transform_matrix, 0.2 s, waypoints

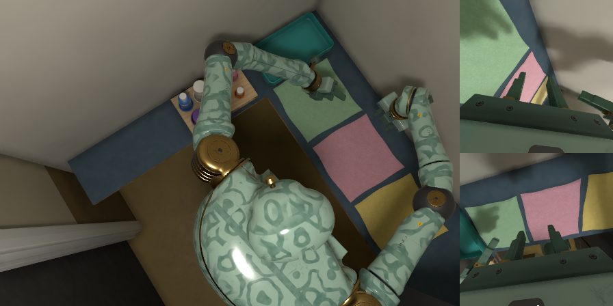R 546 -1 241, 0 0 -100, -17 -98 0, 46. L 527 159 153, 42 -67 -61, 26 -56 79, 43. Base. Camera -31 123 1472, 11 11 -99, 73 -68 1
right matrix: 0.985 -0.174 -0.003 0.546 -0.174 -0.985 0.001 -0.001 -0.003 0.000 -1.000 0.241; gripper: 0.046
left matrix: 0.870 0.258 0.421 0.527 0.489 -0.562 -0.667 0.159 0.065 0.786 -0.615 0.153; gripper: 0.043
base: 0.000 0.000 0.000

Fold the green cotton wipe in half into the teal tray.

left matrix: 0.915 0.239 0.323 0.518 0.397 -0.667 -0.630 0.166 0.065 0.705 -0.706 0.148
